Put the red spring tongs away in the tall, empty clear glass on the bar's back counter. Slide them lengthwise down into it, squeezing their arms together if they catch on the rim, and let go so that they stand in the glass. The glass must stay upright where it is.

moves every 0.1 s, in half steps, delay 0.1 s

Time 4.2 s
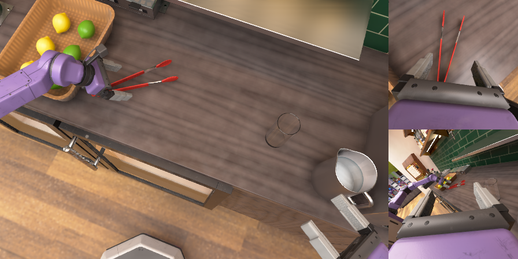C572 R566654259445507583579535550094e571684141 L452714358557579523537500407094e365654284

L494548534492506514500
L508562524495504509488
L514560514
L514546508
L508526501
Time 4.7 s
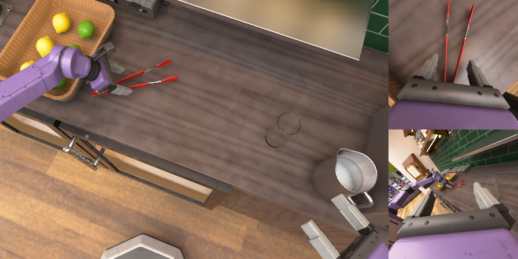C572 R566654259445507583579535550094e571684141 L452723363552583518533499406071e374658287

hold
L502502501
L500500500502500501460
L500500500500500500460
L500500500500500500460
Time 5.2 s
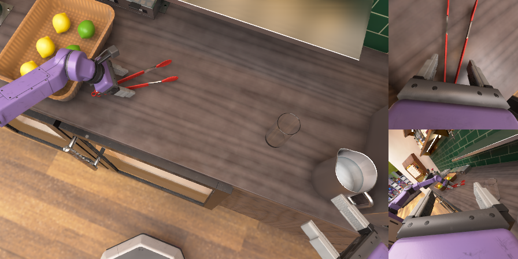C572 R566654259445507583579535550094e571684141 L453726363552583518533499406059e376659288

L500500500500500500490
L500498500500500500490
L500498500500500500490
L500498500500500500493
L500500500501500498493
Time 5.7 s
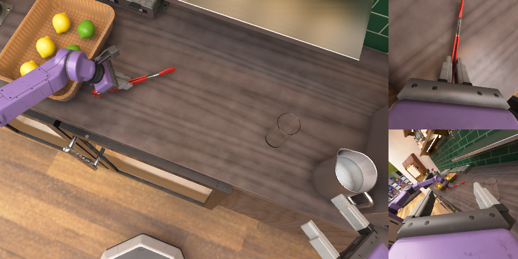C572 R566654259445507583579535550094e571684141 L453727363552583518533500406014e376659288

L500500500501500498494
L501500498500500500494
L501500498500500500494
hold
hold
L500476500
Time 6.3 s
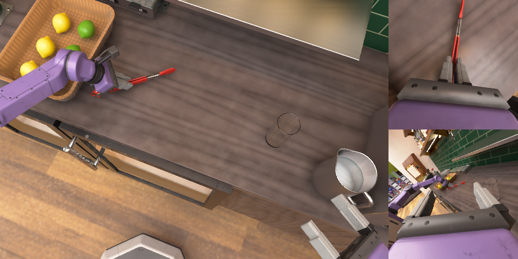C572 R566654259445507583579535550094e571684141 L453727363552583518533500406012e376659288

L503450499504504500500
L510408497515518499500
L518382492527534502500
L528376487540548502500
L535388486548556503500
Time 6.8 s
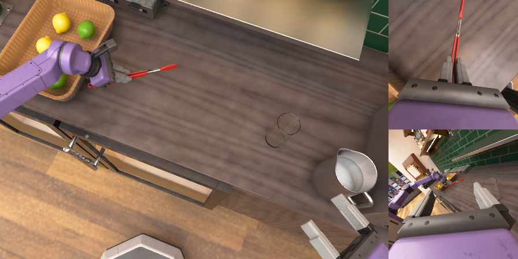C572 R566654259445507583579535550094e571684141 L455711363554582520522509403012e374654287

L543402482554560505500
L550408480555560506500
L556412476557560507500
L564412473557558507500
L571414469559558507500
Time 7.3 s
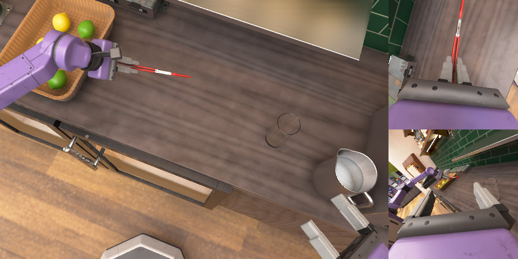C572 R566654259445507583579535550094e571684141 L465691358561575526479547414012e372648285

L579416466559556509500
L587418462560554510500
L595420459562552511500
L601422453562552511500
L608424451563550513500
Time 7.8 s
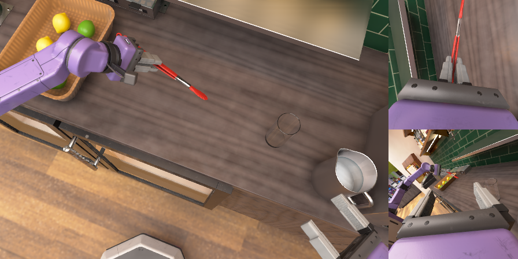C572 R566654259445507583579535550094e571684141 L483673351567567532446573458012e377642285

L614428447563548513500
L619430444565546514500
L624436442565546516500
L627440441565544516500
L627446441563542515500e594466482
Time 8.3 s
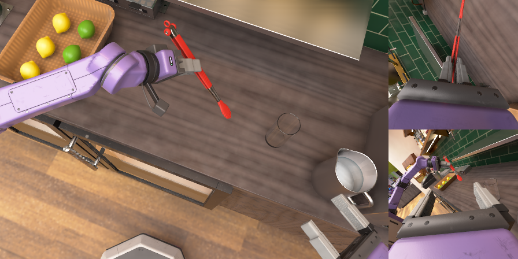C572 R566654259445507583579535550094e571684141 L511657338572558537432570522012e394634284

L630452440563538515500
L630458440565536516500
L632466439564536518500
L633472437564534518500
L632478439564532518500
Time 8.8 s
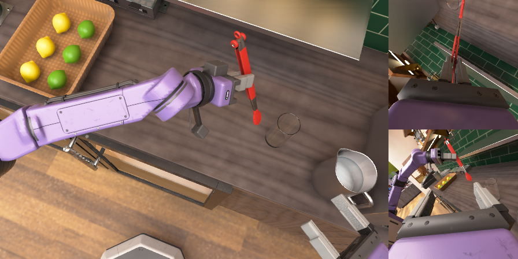C572 R566654259445507583579535550094e571684141 L536650327576550541436544564012e412630279

L624488442560530516500
L612494448556526517500
L588500460544520512500
L562502472533514510500
L533502485
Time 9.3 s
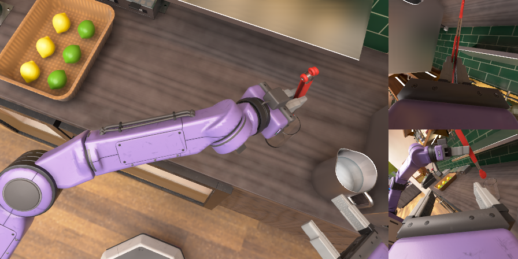C572 R566654259445507583579535550094e571684141 L561648315579542545449503586012e437633268

L513500494
hold
hold
hold
hold
L499520502503500499500
